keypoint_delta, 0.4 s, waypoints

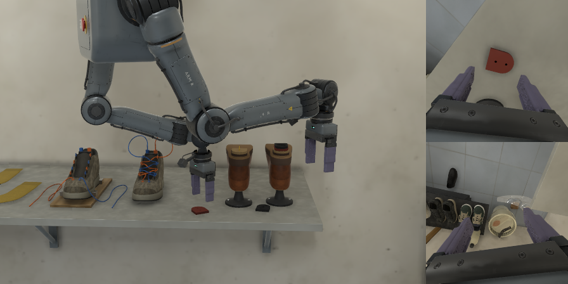R 309 418 1565, 0 100 0, -34 0 94, 94. L -35 610 1862, 2 100 1, -53 0 85, 81. Base. Camera 672, 0 22 98, 100 0 0

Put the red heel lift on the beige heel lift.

R500500500 L489537500504501502487501492
